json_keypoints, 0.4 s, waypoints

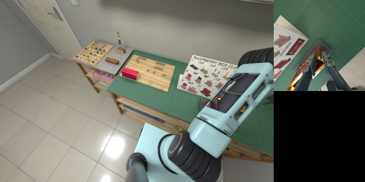R 491 -414 157, 0 1 -100, -55 -84 -1, 22. Base. Camera -18 163 720, 48 21 -85, 40 -91 0
{"arm": {"points": [490.4, -414.4, 277.4, 502.2, -396.1, 157.6, 479.2, -431.3, 157.3]}, "base": [0.0, 0.0, 0.000]}

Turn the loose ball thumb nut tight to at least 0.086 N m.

{"arm": {"points": [490.2, -414.4, 276.9, 483.9, -394.1, 157.0, 498.6, -433.6, 156.9]}, "base": [0.0, 0.1, 0.000]}
